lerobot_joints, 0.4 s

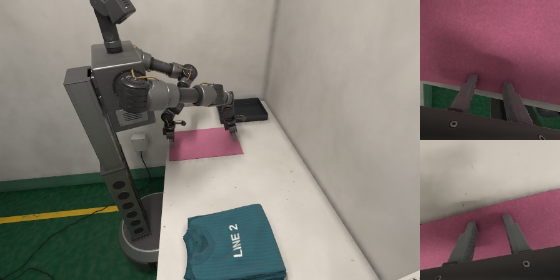R joints 73 -12 -122 40 -56 -3 -14, 612 -29 24, 20 -6 -98, -29 -96 0, 41. L joints 69 -2 -129 120 -66 -35 14, 230 85 23, -3 1 -100, -29 -96 0, 41. Torso joints 856. Base. Camera 42 -1000 875, 30 73 -61, 92 -40 -3
{"right_j1.pos": 72.8, "right_j2.pos": -11.6, "right_j3.pos": -121.5, "right_j4.pos": 40.2, "right_j5.pos": -56.1, "right_j6.pos": -2.8, "right_j7.pos": -13.7, "right_grip.pos": 38, "left_j1.pos": 68.6, "left_j2.pos": -1.8, "left_j3.pos": -129.0, "left_j4.pos": 119.9, "left_j5.pos": -65.8, "left_j6.pos": -35.2, "left_j7.pos": 14.2, "left_grip.pos": 37, "t1.pos": 856.4, "forward.pos": 0.0, "left.pos": 0.0, "turn_left.pos": 0.0}

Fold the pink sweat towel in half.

{"right_j1.pos": 71.0, "right_j2.pos": -13.2, "right_j3.pos": -122.8, "right_j4.pos": 35.5, "right_j5.pos": -55.0, "right_j6.pos": -1.1, "right_j7.pos": -15.5, "right_grip.pos": 38, "left_j1.pos": 67.4, "left_j2.pos": -1.0, "left_j3.pos": -129.3, "left_j4.pos": 117.9, "left_j5.pos": -64.6, "left_j6.pos": -35.6, "left_j7.pos": 11.4, "left_grip.pos": 37, "t1.pos": 856.3, "forward.pos": 0.0, "left.pos": 0.0, "turn_left.pos": 0.0}
